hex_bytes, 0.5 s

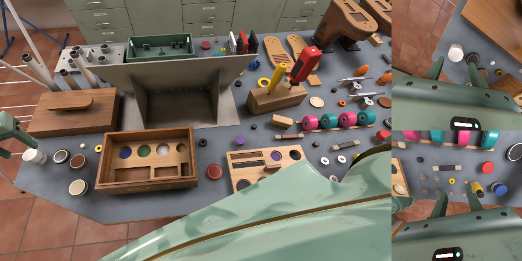R 536 434 239, -1 100 0, 91 1 42, 44. L -494 480 222, 0 100 -1, 90 0 43, 59. Base. Head -25 60. Camera 569, 0 86 51, 100 0 0

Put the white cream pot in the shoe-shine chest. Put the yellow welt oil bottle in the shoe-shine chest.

648AE88558078047FCAC38207D68987F97EF7FF76B800800800800800
